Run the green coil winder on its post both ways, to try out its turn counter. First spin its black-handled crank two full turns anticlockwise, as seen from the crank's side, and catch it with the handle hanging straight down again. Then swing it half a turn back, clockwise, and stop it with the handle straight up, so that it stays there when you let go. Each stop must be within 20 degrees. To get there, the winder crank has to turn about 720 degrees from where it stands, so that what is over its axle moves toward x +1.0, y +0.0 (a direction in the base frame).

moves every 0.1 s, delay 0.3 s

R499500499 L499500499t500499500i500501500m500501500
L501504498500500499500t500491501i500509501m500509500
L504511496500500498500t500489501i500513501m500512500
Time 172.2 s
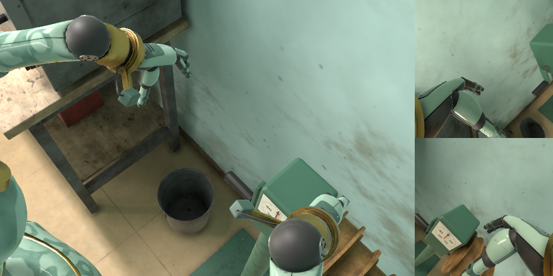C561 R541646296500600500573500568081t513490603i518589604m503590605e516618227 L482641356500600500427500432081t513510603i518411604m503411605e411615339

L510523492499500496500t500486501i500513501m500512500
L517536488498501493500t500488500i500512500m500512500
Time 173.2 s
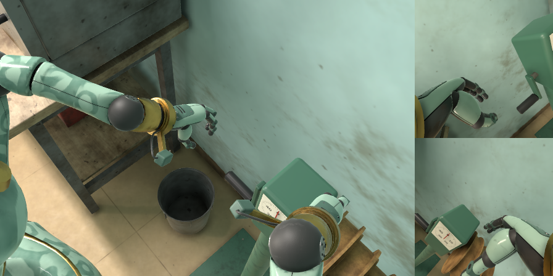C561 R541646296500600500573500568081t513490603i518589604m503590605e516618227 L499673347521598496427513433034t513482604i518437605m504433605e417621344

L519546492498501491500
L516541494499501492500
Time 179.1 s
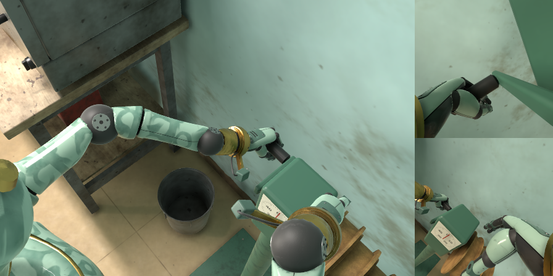C561 R541646296500600500573500568081t513490603i518589604m503590605e516619227 L539707355541591492429526435000t513464604i517453605m504458605e450656343

L460511466e483511510
L460499465i500502500e483503510
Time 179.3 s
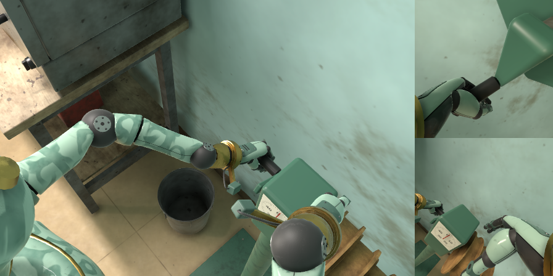C561 R541646296500600500573500568081t513490603i518589604m503590605e516618226 L535717351541591492429526435000t513464604i518453605m504459605e447662345

L462486467e486495509
L465475470e489487508
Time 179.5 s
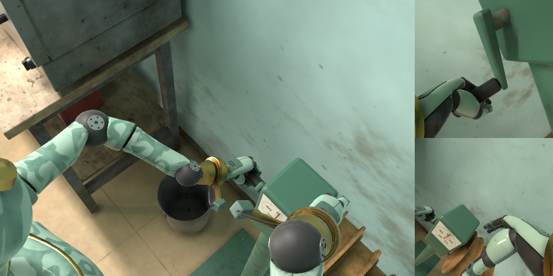C561 R541646296500600500573500568081t513490603i518589604m503590605e516618226 L527723344542591492429527435000t513464604i518453605m503459605e443667348

L472465476t500498499i500502499e493480506
L479457482e496474504
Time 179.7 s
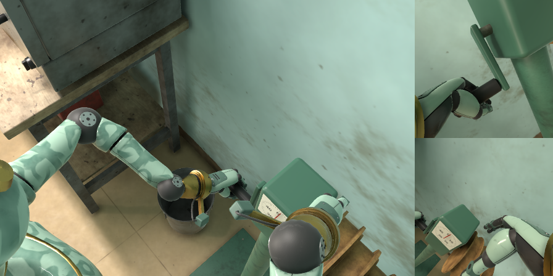C561 R541646296500600500573500568081t513490603i518589604m503590605e516618226 L519723337542590492429527434000t513464604i518453605m503459605e438668350

L488451490e496469502
L497449498t500495499i500503499m500502499e495468501
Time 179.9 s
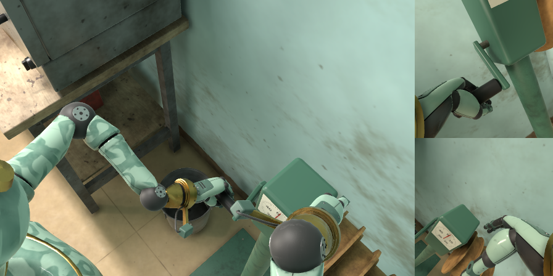C561 R541646296500600500573500568081t513490603i518589604m503590605e516618227 L511717330542590492430527434000t513464604i518454605m503459605e436665352

L508450508t501491497i500506498m500504499
L518454517t501490496
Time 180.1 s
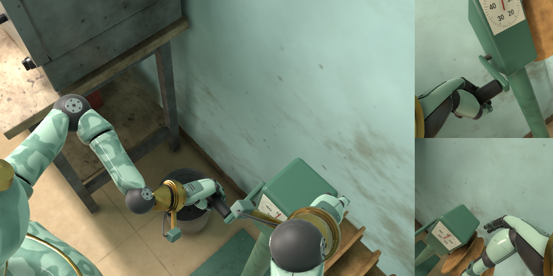C561 R541646296500600500573500568081t513490603i518589604m503590605e516618227 L507708326542590492429527434000t513464604i518454605m503459605e434660353

L527463525i499505498
L533472529t501492497
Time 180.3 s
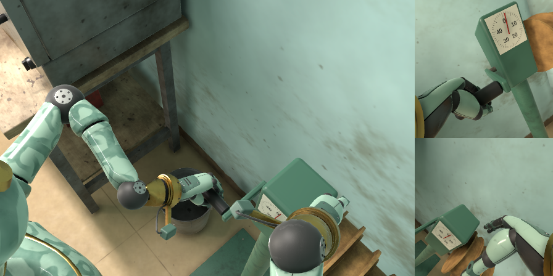C561 R541646296500600500573500568081t513490603i518589604m503590605e516618227 L506700325542591492429527435000t513465604i518454605m503459605e433653353

L536485532e514500493
L537497534e520509492
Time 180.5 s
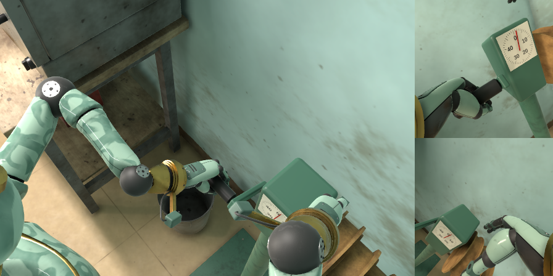C561 R540646296500600500573500568081t513490603i518589604m503590605e516618227 L510687329541591492429526435000t513463603i518455605m503460605e432646353

L535511533
L532523530t501492497
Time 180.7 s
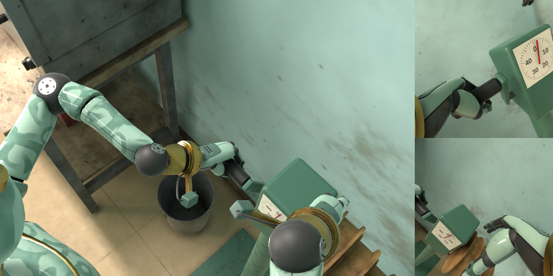C561 R541646296500600500573500568081t513490603i518589604m503590605e516618227 L515682334541591491429526435000t513462603i518455605m503461605e433643351

L526535525m501501498
L519544519m501502498
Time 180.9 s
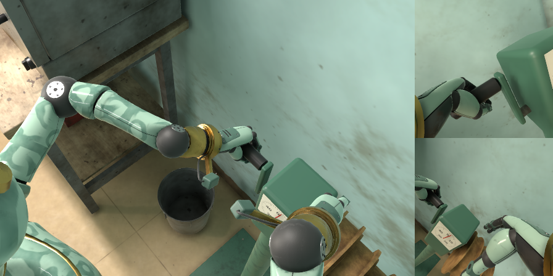C561 R541646296500600500573500568081t513490603i518589604m503590605e516619227 L526680343541591491429525435000t513463603i517455605m503461605e437644350

L509550510t501494498i500504499m500502499
L500554502t500499500i500501500m500499500
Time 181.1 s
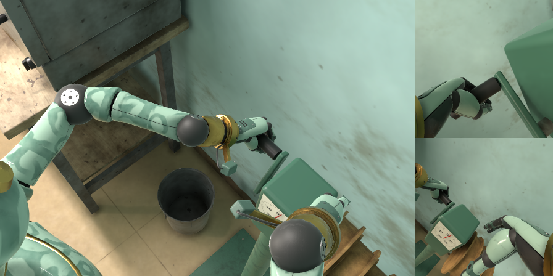C561 R541646296500600500573500568081t513490603i518589604m503590605e516618227 L533684350541591491429525435000t513462603i517455605m503461605e443648347

L489553492t499500500i500501500m500501500e500535498
L479549483t500500499m500501500e491534503
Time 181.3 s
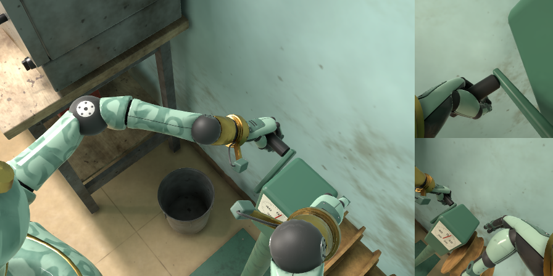C561 R541646296500600500573500568081t513490603i518589604m503590605e516618227 L537690354541591491429525435000t513462603i517455605m504460604e447653345

L472539476t500499499m500501500e485527506
L468528473i500502499e483522507
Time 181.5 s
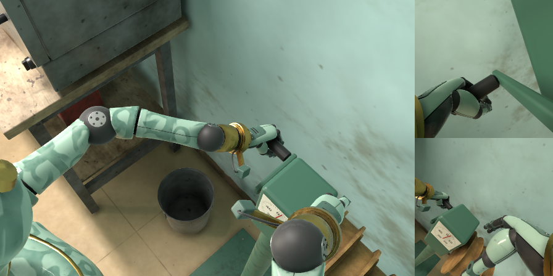C561 R541646296500600500573500568081t513490603i518589604m503590605e516618227 L540701356541591491429526435000t513462603i517454605m504460605e449659344

L471518476t500498500
L477510481
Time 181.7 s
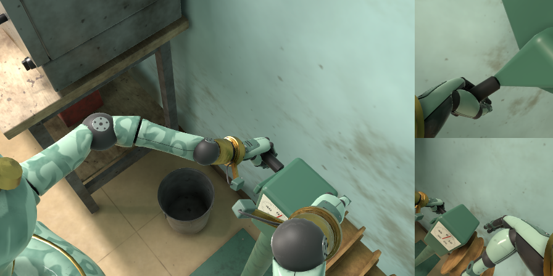C561 R541646297500600500573500568081t513490603i518589604m503590605e516618226 L536715353541591491429526435000t513463604i518454605m504460605e446667345

L484506486t500495499i500503499m500502499
L490502491t501491497i500506498m500503498
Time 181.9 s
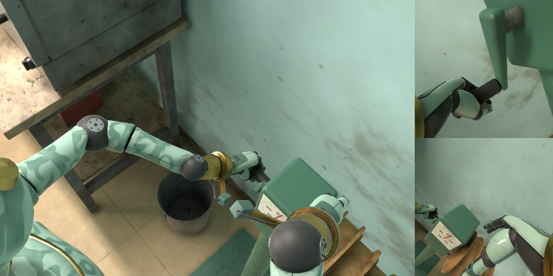C561 R541646296500600500573500568081t513490603i518589604m503590605e516618226 L530721347542591492429527435000t513464603i518454605m504460605e442671347

L494500496
Li499506498
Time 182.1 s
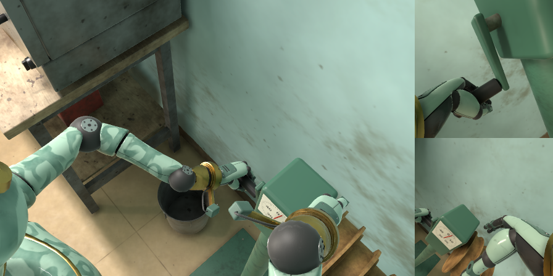C561 R540646296500600500573500568081t513490603i518589604m503590605e516619226 L525723343542591492429527435000t513463604i518454605m504460605e439673348

hold
hold
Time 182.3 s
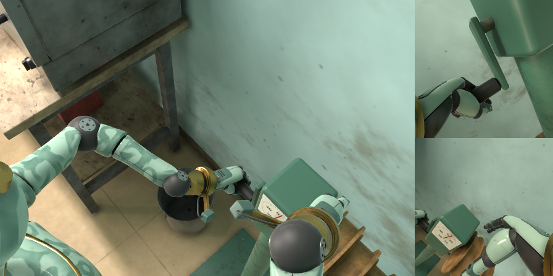C561 R541646296500600500573500568081t513490603i518589604m503590605e516619227 L523724341541591492429526435000t513462604i518454605m503460605e438674349

L498500499
hold
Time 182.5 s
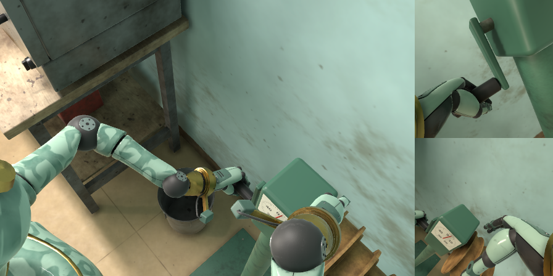C561 R541646296500600500573500568081t513490603i518589604m503590605e516619227 L523724340541591492429526435000t513462603i518454605m503461604e438674349

hold
hold
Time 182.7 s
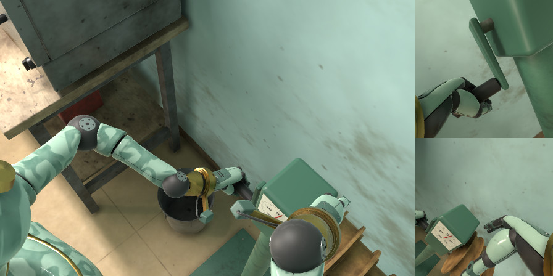C561 R541646296500600500573500568081t513490603i518589604m503590605e516619227 L523724340541591492429526435000t513462603i517454605m503461604e438674349

hold
Lt500493497
hold
hold
Lt501493497
hold
hold
L497500499
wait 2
L502499503
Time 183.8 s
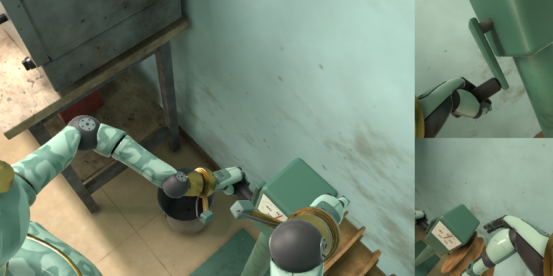C561 R541646296500600500573500568081t513490603i518589604m503590605e516619227 L523724340541591491429526435000t513461603i517454605m503461604e438674349

L507498508
L515495515
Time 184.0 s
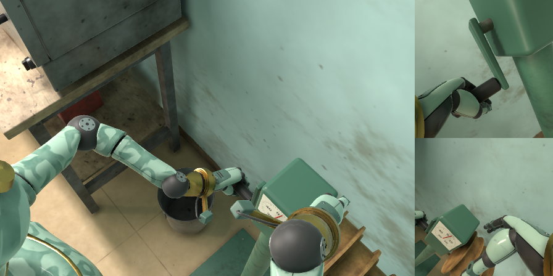C561 R541646296500600500573500568081t513490603i518589604m503590605e516619227 L522724340541591492429526435000t513461603i517454605m503461604e438674349

L522490521
L526480524
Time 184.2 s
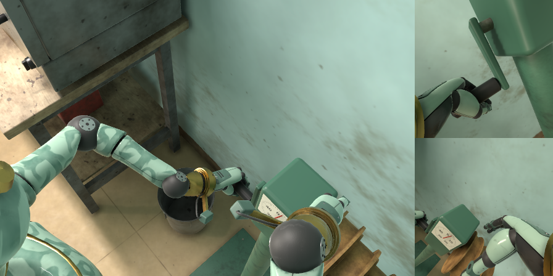C561 R541646296500600500573500568081t513490603i518589604m503590605e516619227 L523724341541591491429526435000t513462603i517455605m503461604e438674349

L525470523e519482489
L519460518e516479491
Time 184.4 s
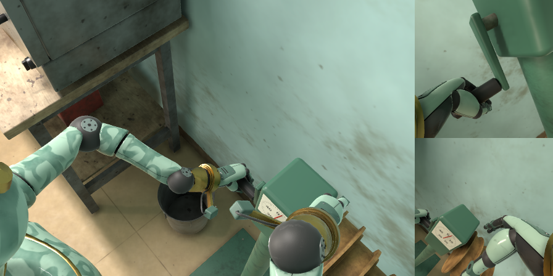C561 R541646296500600500573500568081t513490603i518589604m503590605e516619227 L526723344541591491429526435000t513462603i517455605m503461604e440672348

L512454512
L503451505
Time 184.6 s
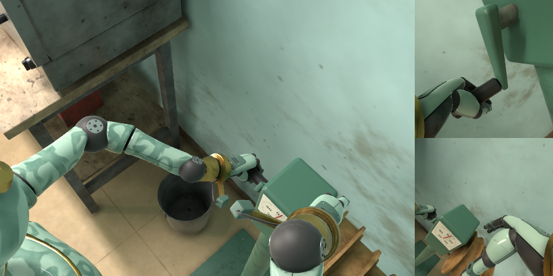C561 R541646296500600500573500568081t513490603i518589604m503590605e516619227 L532720349541591491429526435000t513462603i517455605m503461604e445669346

L494451497
L485454489
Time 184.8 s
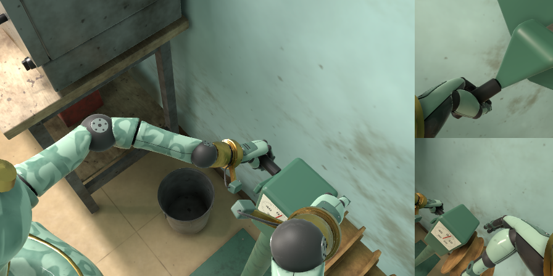C561 R541646296500600500573500568081t513490603i518589604m503590605e516619227 L538712354541591491429526435000t513462603i517455605m503461604e448664344

L478459482
L472468477i500507497e483483509
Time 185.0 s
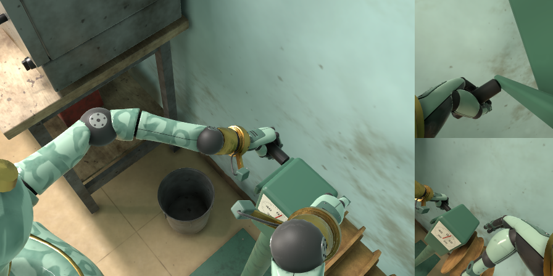C561 R541646296500600500573500568081t513490603i518589604m503590605e516618226 L539701355541591491429526435000t513462603i517455605m503461604e448658344

L470477475i500509497
L473486478i500507497
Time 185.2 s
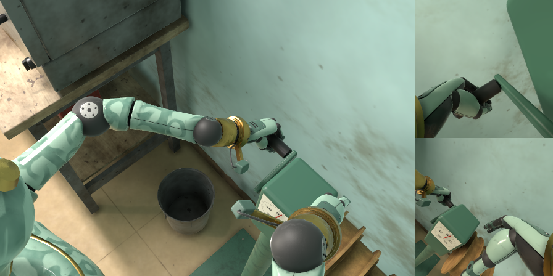C561 R541646296500600500573500568081t513490603i518589604m503590605e516618226 L537690354541591492429526435000t513462603i517454605m503461604e446651346

L479494483500500500500
L486499489i499506498
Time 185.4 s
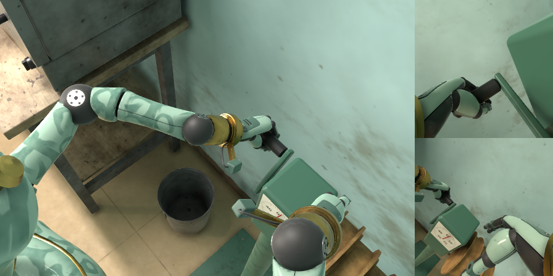C561 R541646297500600500573500568081t513490603i518589604m503590605e516618226 L532683349541591492429526435000t513461603i518454605m503461604e441646348

L492502494
L496501497
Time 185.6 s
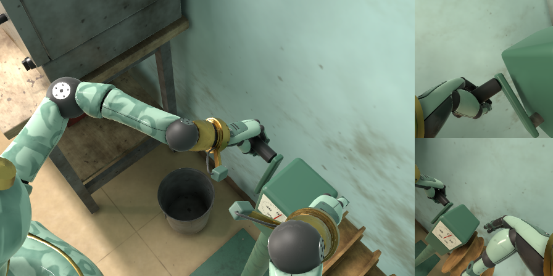C561 R540646296500600500573500568081t513490603i518589604m503590605e516618226 L526679344542590492429527435000t513461603i518455605m503461604e437643350

hold
hold
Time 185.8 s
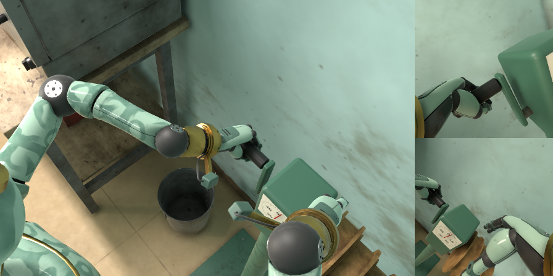C561 R540646296500600500573500568081t513490603i518589604m503590605e516618227 L523679341542590492429527435000t513461603i518455605m503461604e436643350

hold
hold
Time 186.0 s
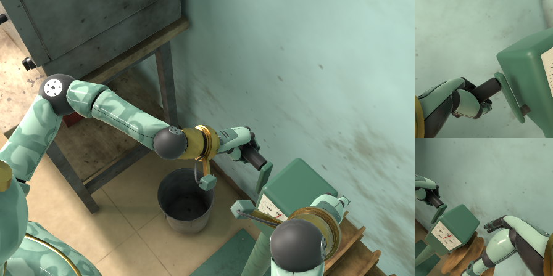C561 R541646296500600500573500568081t513490603i518589604m503590605e516618227 L523679341542591492429527435000t513461603i518455605m503461604e435643350

L496500501t500495498i499505498m500502499
L494500504t500498500i500502500m500501500
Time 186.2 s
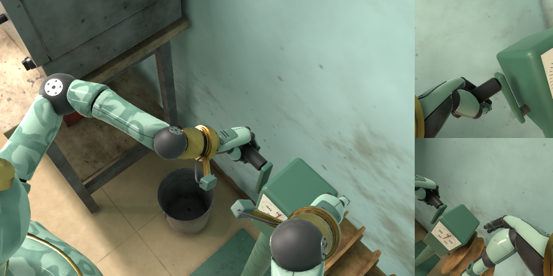C561 R541646297500600500573500568081t513490603i518589604m503590605e516618227 L523679340541591492429526435000t513461603i518455605m503461604e435642350

L491500508t500501500i500499500m500499500
L487500512t500502500i500498500m500498500
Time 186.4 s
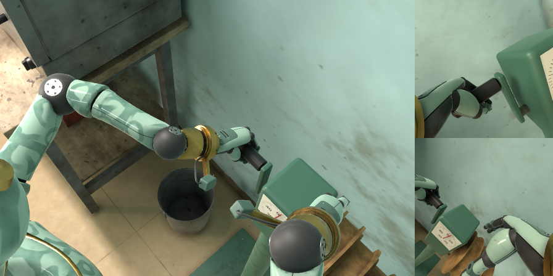C561 R541646296500600500573500568081t513490603i518589604m503590605e516618226 L523679340541591492429527435000t513461603i518455605m503461604e435642350

L483499517t500503500i500497500m500496500
L479497521t500506500i500495500m500493500
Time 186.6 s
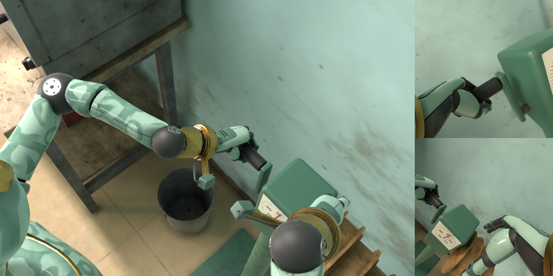C561 R541646296500600500573500568081t513490603i518589604m503590605e516618226 L522679341541591492429527435000t513462603i518454605m503461604e434642351

L476495525t499516501i500487500m499482502e476505508
L473492528t499523501i500480500m500480501
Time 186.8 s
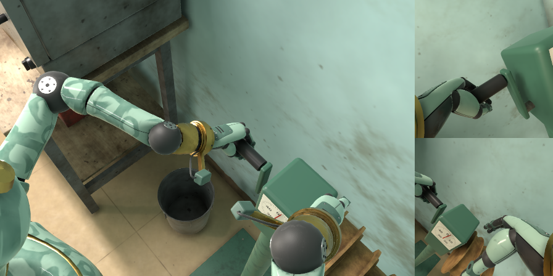C561 R541646296500600500573500568081t513490603i518589604m503590605e516618227 L520679344541591492429527435000t513463603i518453605m503460604e431643352

L473488529t500528501i500475500m500474501
L474485527t500529500i500473499m501473499
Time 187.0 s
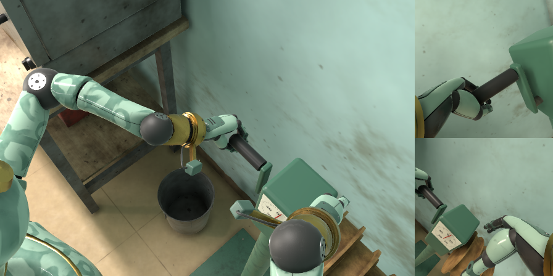C561 R541646296500600500573500568081t513490603i518589604m503590605e516618227 L515678348542590492429527435000t513465603i518451606m503457604e426643354

L478482522t501523499i500479498m501476500
L483481517t500516498m501483499
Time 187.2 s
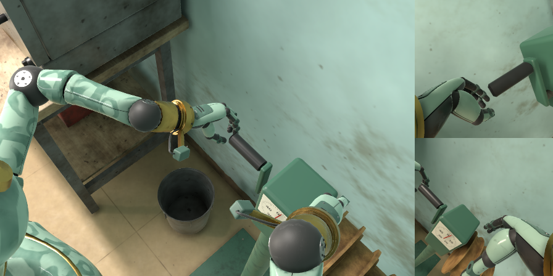C561 R541646296500600500573500568081t513490603i518589604m503590605e516619227 L510677354542590492429527435022t513477604i518440606m503444606e419644355

L490485510
L495490505t500504499
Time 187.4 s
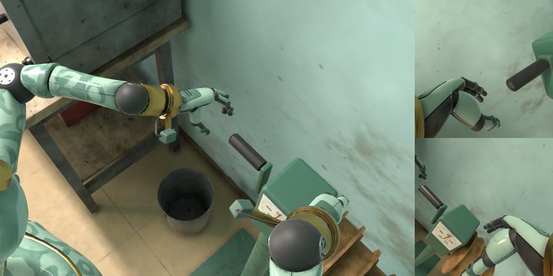C561 R541646297500600500573500568081t513490603i518589604m503590605e516619227 L504673361542590491429527435056t513494605i518423606m503428606e413643356

L497495501m500498500
Lt500501500
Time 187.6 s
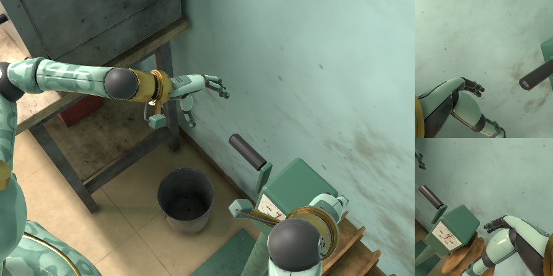C561 R540646297500600500573500568081t513490603i518589604m503590605e516619227 L501670364542590491429527435077t513504605i518414605m503417606e409642355

hold
hold
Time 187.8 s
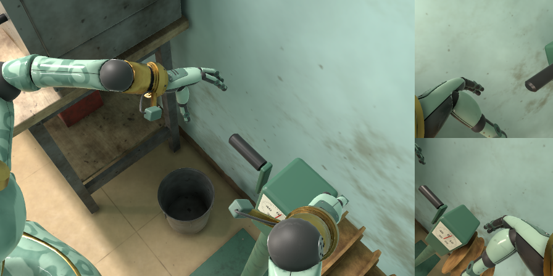C561 R540646297500600500573500568081t513490603i518589604m503590605e516619227 L499667366542590491429527435081t513510603i518411604m504411605e408642355

hold
hold
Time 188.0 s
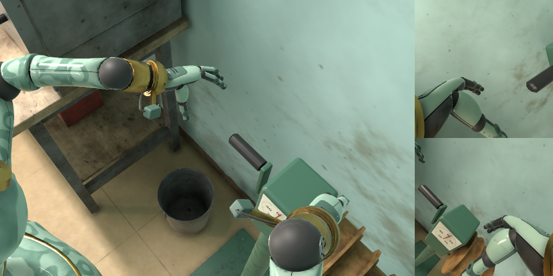C561 R541646297500600500573500568081t513490603i518589604m503590605e516619227 L499666366542591492429527435081t513511603i518411604m504410605e408641355

L500500498
hold
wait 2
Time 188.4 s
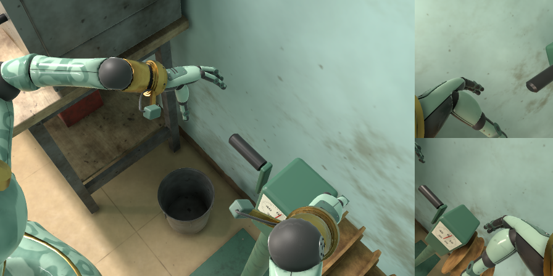C561 R540646296500600500573500568081t513490603i518589604m503590605e516619227 L499666366542591492429527435081t513511603i518411604m504410605e408641355

hold
hold
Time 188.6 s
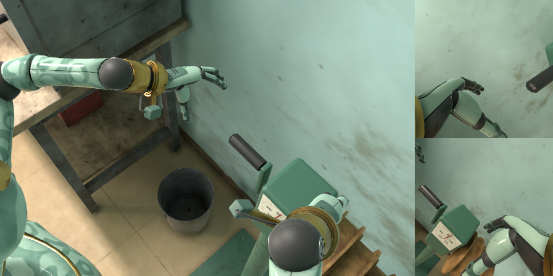C561 R540646296500600500573500568081t513490603i518589604m503590605e516619227 L499666366542591492429527435081t513511603i518411604m504410605e408641355

hold
hold
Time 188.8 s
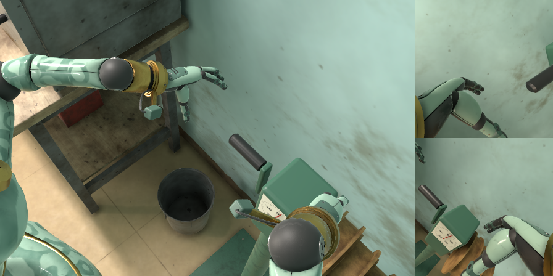C561 R541646296500600500573500568081t513490603i518589604m503590605e516619227 L499666366542591492429527435081t513511603i518411604m504410605e408641355

hold
hold
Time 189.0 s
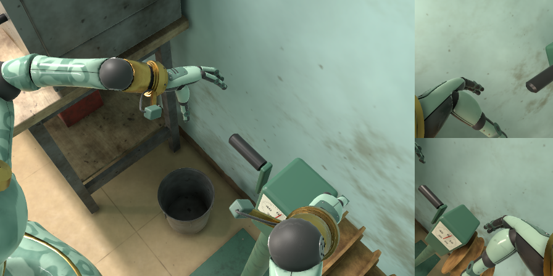C561 R541646297500600500573500568081t513490603i518589604m503590605e516619227 L499666366542591492429527435081t513511603i518411604m504410605e408641355

hold
hold
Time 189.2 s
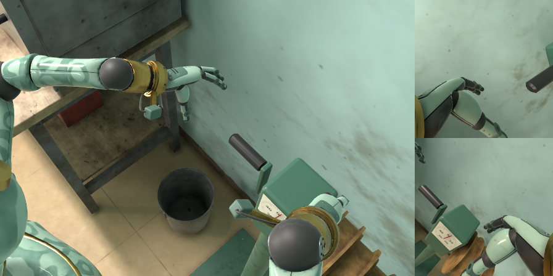C561 R540646296500600500573500568081t513490603i518589604m503590605e516619227 L499666366542591492429527435081t513511603i518411604m504410605e408641355

hold
hold
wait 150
done
